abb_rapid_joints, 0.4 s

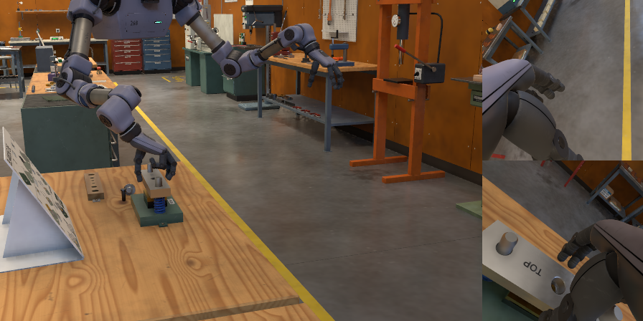R joints 15 31 76 63 -75 -66, 500 -414 111, 2 -1 -100, 59 81 0, 68, tips 15 5 124, 24 88 125, 5 88 125, -11 40 66, -27 38 59. L joints 26 26 93 25 -82 1, 593 425 293, 0 0 -100, -100 0 0, 96, tips 15 12 123, 26 -105 124, 5 -106 125, -16 -106 122, -40 -102 103. Torso joints 686. Base. Camera 1683 -1579 571, -58 78 -25, 80 59 -1
T_ROB_R: MoveAbsJ [15.3,30.8,75.6,62.6,-74.7,-65.6], vmax, fine, tool0;
T_ROB_R: g_MoveTo 67.8;
T_ROB_R: Set_thumb [14.7,5.2,124.4];
T_ROB_R: Set_index [24.2,87.7,125.5];
T_ROB_R: Set_middle [5.0,88.2,125.4];
T_ROB_R: Set_ring [-11.3,39.7,65.5];
T_ROB_R: Set_little [-27.1,37.7,59.1];
T_ROB_L: MoveAbsJ [25.9,25.6,93.2,25.3,-81.8,1.4], vmax, fine, tool0;
T_ROB_L: g_MoveTo 96.0;
T_ROB_L: Set_thumb [15.0,12.0,123.1];
T_ROB_L: Set_index [25.9,-105.4,124.4];
T_ROB_L: Set_middle [5.0,-106.2,125.3];
T_ROB_L: Set_ring [-16.1,-106.3,121.7];
T_ROB_L: Set_little [-39.7,-102.0,103.2];
Set_torso [685.6];
Set_base [0.0,0.0,0.0];

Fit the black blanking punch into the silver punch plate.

T_ROB_R: MoveAbsJ [10.5,35.2,87.9,63.0,-74.2,-51.6], vmax, fine, tool0;
T_ROB_R: g_MoveTo 43.4;
T_ROB_R: Set_thumb [14.8,18.8,124.4];
T_ROB_R: Set_index [23.0,74.6,125.5];
T_ROB_R: Set_middle [5.0,74.4,125.5];
T_ROB_R: Set_ring [-11.6,40.3,65.1];
T_ROB_R: Set_little [-27.3,37.6,59.2];
Set_base [0.2,-0.1,0.0];
